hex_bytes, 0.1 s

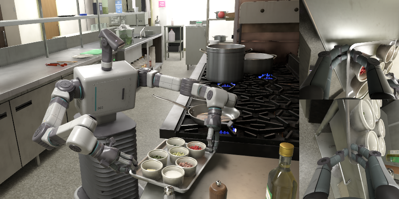R -85 585 943, 76 63 13, 63 -68 -37, 0, tips 0 -8 145, 12 11 147, -12 5 145. L 243 584 1087, -18 84 -52, -42 -54 -73, 0, tips 0 8 145, 12 -7 146, -12 -8 146. Camera 1521, -1 31 95, 100 3 0

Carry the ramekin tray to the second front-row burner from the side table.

80E8127F6800800800FFF80080080080080080080080080080780D7F9800800800FFF800800800800800800800800800
